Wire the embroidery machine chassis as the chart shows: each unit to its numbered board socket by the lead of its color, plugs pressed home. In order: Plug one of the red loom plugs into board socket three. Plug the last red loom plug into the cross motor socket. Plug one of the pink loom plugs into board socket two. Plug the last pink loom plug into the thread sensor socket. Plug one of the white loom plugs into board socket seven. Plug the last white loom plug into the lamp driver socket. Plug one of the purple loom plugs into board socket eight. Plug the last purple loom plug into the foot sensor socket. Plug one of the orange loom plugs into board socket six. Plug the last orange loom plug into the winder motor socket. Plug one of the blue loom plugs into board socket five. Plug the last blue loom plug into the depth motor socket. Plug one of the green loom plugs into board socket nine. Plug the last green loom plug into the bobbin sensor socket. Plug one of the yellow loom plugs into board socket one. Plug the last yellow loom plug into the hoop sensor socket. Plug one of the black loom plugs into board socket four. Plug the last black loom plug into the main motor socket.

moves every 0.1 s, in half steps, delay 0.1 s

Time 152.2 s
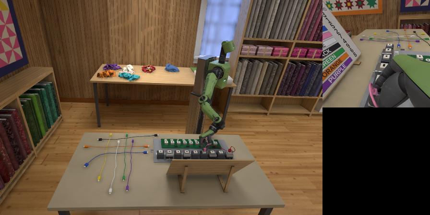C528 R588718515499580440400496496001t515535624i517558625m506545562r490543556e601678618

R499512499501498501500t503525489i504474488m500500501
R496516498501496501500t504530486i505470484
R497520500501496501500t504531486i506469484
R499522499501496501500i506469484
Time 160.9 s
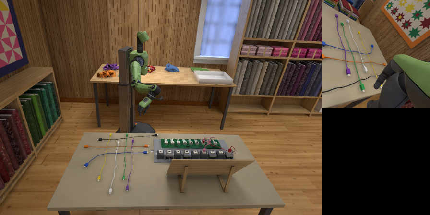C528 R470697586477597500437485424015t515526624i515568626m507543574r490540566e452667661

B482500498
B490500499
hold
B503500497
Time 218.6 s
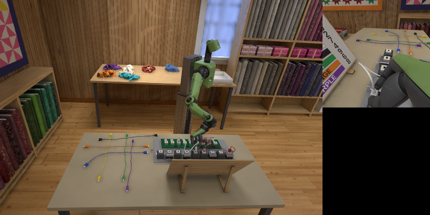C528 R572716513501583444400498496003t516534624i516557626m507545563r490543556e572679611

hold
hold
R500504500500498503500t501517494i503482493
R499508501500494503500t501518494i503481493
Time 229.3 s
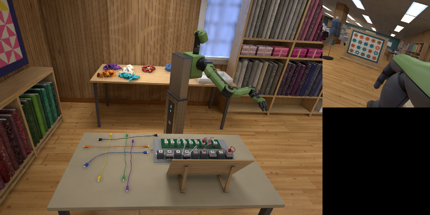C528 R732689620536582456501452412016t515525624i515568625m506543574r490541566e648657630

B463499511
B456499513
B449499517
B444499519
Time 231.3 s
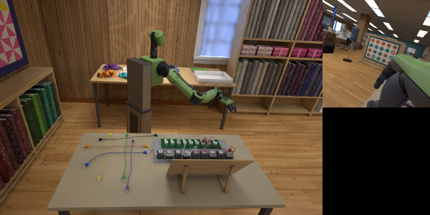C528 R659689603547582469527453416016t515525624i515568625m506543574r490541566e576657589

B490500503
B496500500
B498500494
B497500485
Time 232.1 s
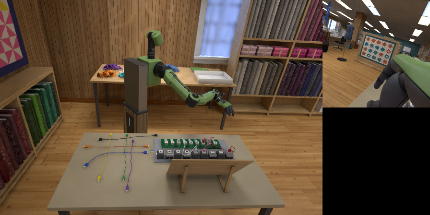C528 R649689586545582465521453414016t515525624i515568625m506543574r490541566e565657577

R499500499 B487500440
B486501433
B484501428
R499498499 B483501424
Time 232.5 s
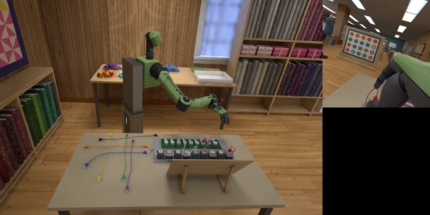C528 R630689553538582458506452412016t515525624i515568625m506543574r490541566e545657559

B482501420
B482501417
B481501416
B481501416
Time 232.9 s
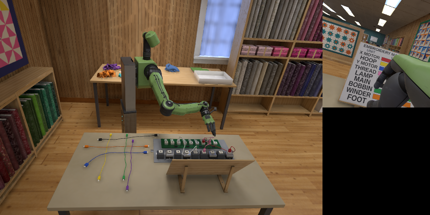C528 R595689515527582450485452413016t515525624i515568625m506543574r490541566e514657540

R499500501 B482501417
B483501420
B483501424
B484501429
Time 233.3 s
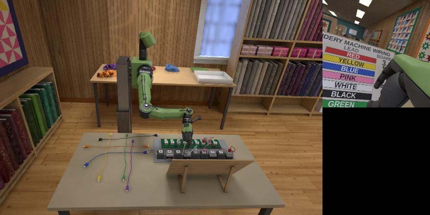C528 R551689485515582445465453419016t515525624i515568625m506543574r490541566e479657529

B486501435
B487501442
R501498501 B489501451
B491501460
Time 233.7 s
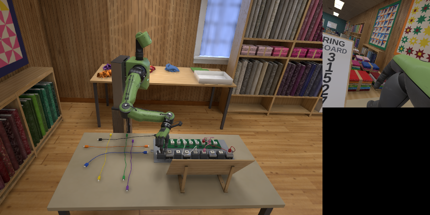C528 R510689469504582443450453428016t515525624i515568625m506543574r490541566e448657527

R503498503 B493501469
B495500478
B497500488
R503498500
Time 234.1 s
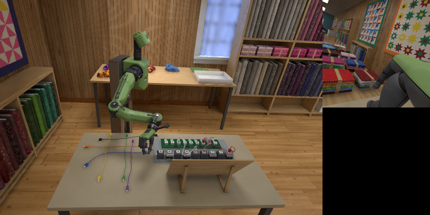C528 R489689465498582443443453433016t515525624i515568625m506543574r490541566e433657528

hold
R501500501
hold
hold
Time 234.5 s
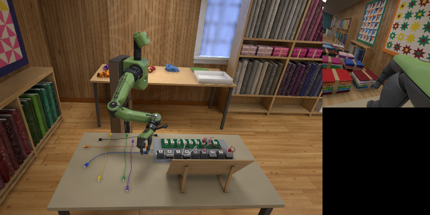C528 R488689464498582443442453434016t515525624i515568625m506543574r490541566e432657528

R510510482503486506500
R522524460505470511500
R529534446505458514500
R532540440505450517500
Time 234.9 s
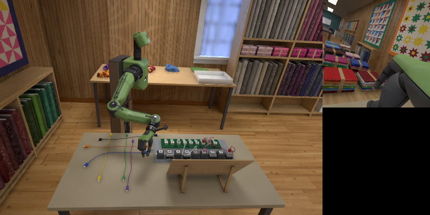C528 R490692460500584445452452427016t515525624i515568625m506543574r490541566e431657528

R529540443505446520500
R524540447504444521500
R517536454499444523500
R508534459498444524500
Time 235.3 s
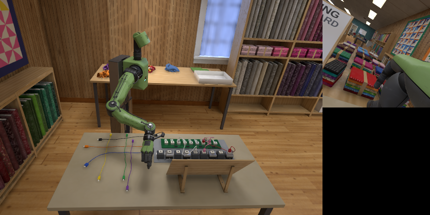C528 R496700448508586450491451414016t515525624i515568625m506543574r490541566e430656528

R501530466496444525500
R494526473495446524500
R484522477492446527500
R477522481491448528500
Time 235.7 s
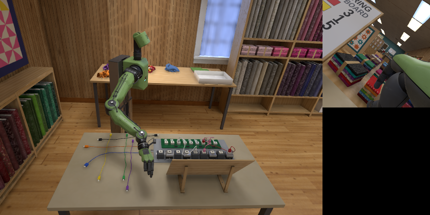C528 R497708441512587452535451420016t515525624i515568625m506543574r490541566e428653528

R471518486489448527500
R464514490488450528500
R458508496486450529500
R453504500485450528500
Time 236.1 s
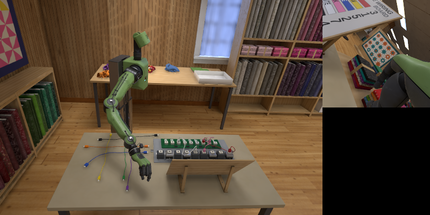C528 R489712437513585448576458450016t515525624i515568625m506543574r490541566e425649527

R449500504485450528500
R447498508485450528500
R446492513484450526500
R446490515484450526500
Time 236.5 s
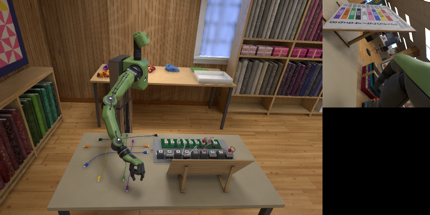C528 R479712437515581444594471483016t515525624i515568625m506543574r490541566e424646526

R446494518481450526500
R448504521481456523500
R464532517482476519500
R481554512484496515500
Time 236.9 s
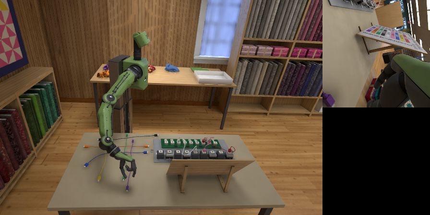C528 R467712441521576438597492523016t515525624i515568625m506543574r490541566e422644526

R494542508491502508500
R500514503497502503500
hold
hold
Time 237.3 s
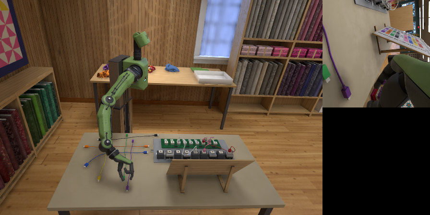C528 R465719442517573434597498523016t515525624i515568625m506543574r490541566e421646527

hold
hold
R500524500494506500500
R500548500487514501500
R500562503484516501500
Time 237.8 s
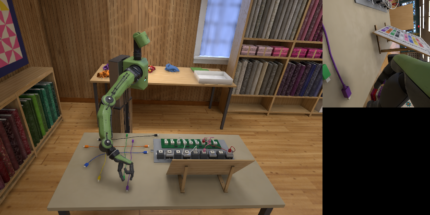C528 R465720442516572432598498521016t515525624i515568625m506543574r490541566e421648528

R503562503484516501500
R503556503487514498500
R506542503490510498500
R504522502
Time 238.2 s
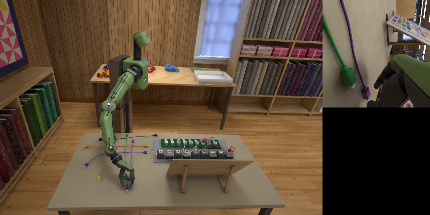C528 R465733442507564423600500510016t515525624i515568625m506543574r490541566e421660533

hold
R500500500500500500500
Rt500504500i500496500
Ri500495500
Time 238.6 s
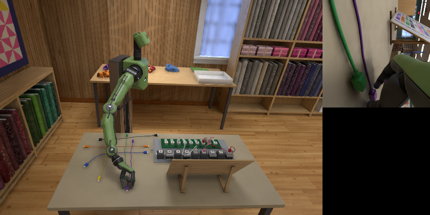C528 R466736443506562422600500507015t515525624i515568625m506543574r490541566e422663534

R497498500t500504500i500495500
Rt500504500i500494500
Ri500494500
R500500500t500503500i501494500
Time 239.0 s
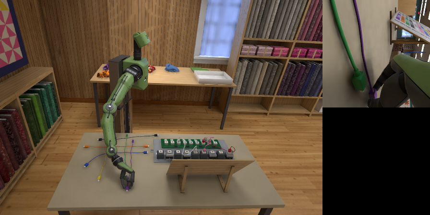C528 R465736442506562422600500507007t515531624i515561626m506543574r490541566e422663534

Rt500503500i501494500
Rt500499500i500498499
Rt501505499i501494498m500500499r500500499
Rt501510497i502490496m500500497r500500497
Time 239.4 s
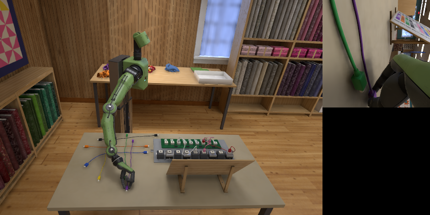C528 R465736442506562422600500507005t515531624i516558626m506543574r490541566e422663534

Rt501514496i502488496
Rm500500497r500500497
Rt502513496i502487495m500500497r500500497
Rm500500497
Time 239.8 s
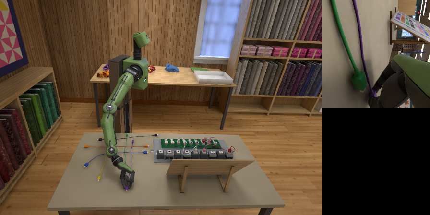C528 R465736442506562422600500507003t515533624i516557625m506544571r490541562e422663534

Rm500500497r500500497
Rm500500497
Rm500500497r500501497
R500494500
R497466494504494499500i502488496m500500497r500501498
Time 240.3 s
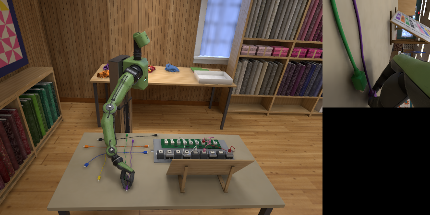C528 R465736442506562422600500507003t515533624i516556625m507544566r490541558e422663534

R500432486507488499500
R523412472501488501500m500501498r500501499
R553404463491494503500
R569404457484500504500
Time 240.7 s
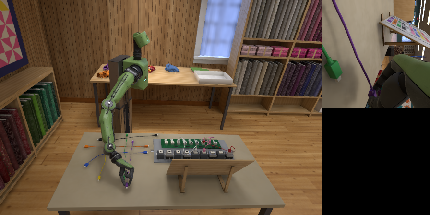C528 R467724439511564424599500514003t515533624i516557626m507544563r490542557e421653530

R574402456479504504500
R571400458474506502500
R566396462473508501500
R563390465472510502500
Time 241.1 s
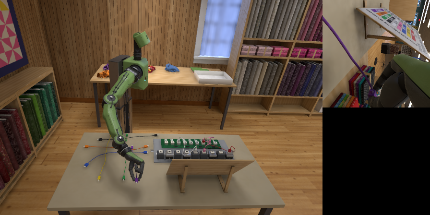C528 R482702429508552415599504512003t515533624i516557626m507545563r490543556e426643525

R559386472472512502500
R553384478473512501500
R547380483472512499500
R541378489472514499500
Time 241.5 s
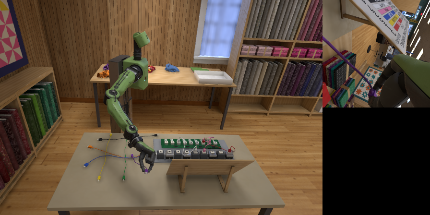C528 R495676422500534406600507502003t515533624i516557626m507545563r490543556e430633522

R537376495472516499500
R530376502473518501500
R521372508475518499500
R514370515473518498500
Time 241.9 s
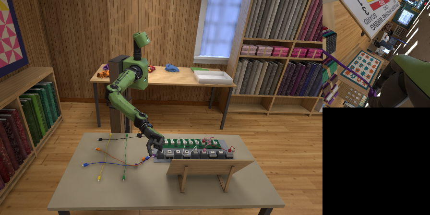C528 R502649421488514402599506489003t515533624i516557626m507545563r490543556e433623521

R504372521473520498500
R496374528475522496500
R493372534475522496500
R486376541477522496500
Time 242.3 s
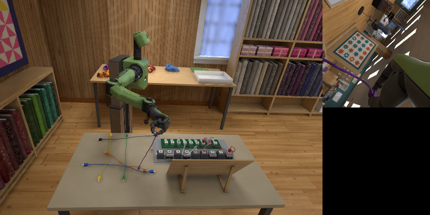C528 R503620425473496404596500473003t515533624i516557626m507545563r490543556e434615521

R480376546478524494500
R472382551478526494500
R469386557479526495500
R463392563480526494500
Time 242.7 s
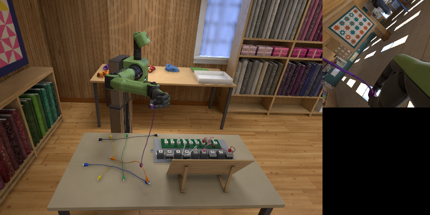C528 R498594435456482412590491457003t515533624i516557626m507545563r490543556e433606523

R456398567482526492500
R450406572482528492500
R445412576483528491500
R442418582482528490500
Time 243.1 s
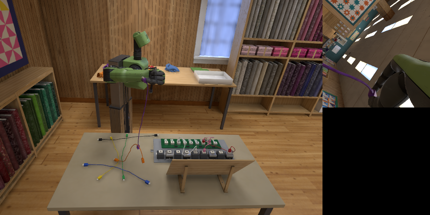C528 R487571450439474425579480442003t515533624i516557626m507545563r490543556e430597526

R439426584485528490500
R435436586486528488500
R437444584489528488500
R445458573490526490500
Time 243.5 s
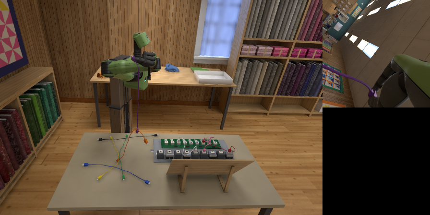C528 R471553471421473445562465429003t515533624i516557626m507545563r490543556e425587532

R457470560493520490500
R476484533
R493496510499504499500
R501500499
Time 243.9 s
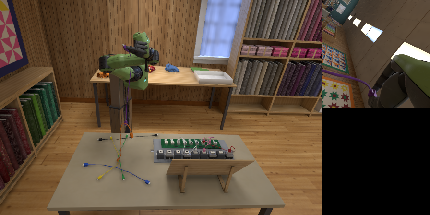C528 R463548482414475455552459425003t515533624i516557626m507545563r490543556e423585534

R503500497500502500500t503513496r500501499
hold
hold
hold
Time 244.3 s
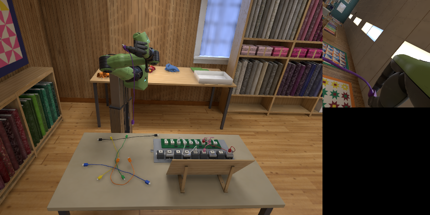C528 R464548482414475456551459424003t516533624i516557626m507545563r490543556e423584534

hold
hold
hold
hold
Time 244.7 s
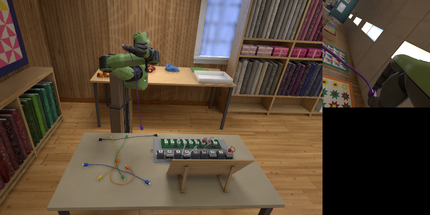C528 R463548482414475456551459424003t516533624i516557626m507545563r490544555e423584534

hold
hold
hold
hold
